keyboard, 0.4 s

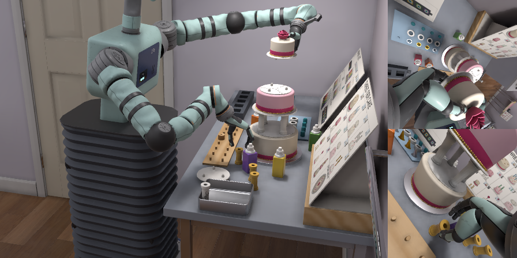R 159 738 1620, 0 100 0, 100 0 -8, 37, tips 13 15 105, 18 64 105, 4 64 106. L 350 447 1878, -57 -5 -82, 3 -100 4, 54, tips 13 -8 105, 18 -75 107, 3 -75 105. Base. Camera 813, 0 39 92, 100 0 0

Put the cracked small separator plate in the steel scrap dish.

R> a1 r1 z15 thumb 0 -22 -1 index -4 21 0 middle 1 -28 -33 L> x14
